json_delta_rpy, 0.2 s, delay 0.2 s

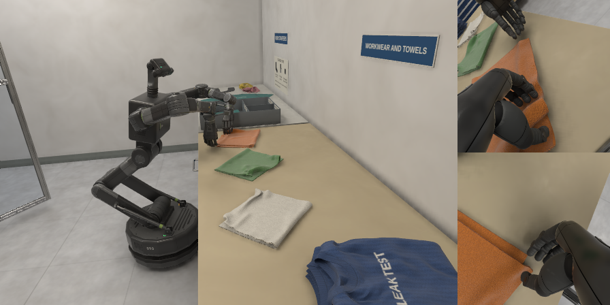R 437 -41 843, 3 65 -76, -4 -76 -65, 26, tips 15 26 124, 21 67 126, 4 67 125, -12 67 122, -28 69 109. L 463 200 824, 0 -5 -100, 4 100 -5, 48, tips 15 -15 124, 21 -79 126, 4 -79 125, -13 -79 122, -28 -81 109. Base. Camera 802 -1726 1458, -16 91 -37, 99 15 -6

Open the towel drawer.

{"right": {"position": {"x": -0.5, "y": -7.5, "z": 0.4}}, "left": {"position": {"x": 0.2, "y": 2.5, "z": -0.3}}}
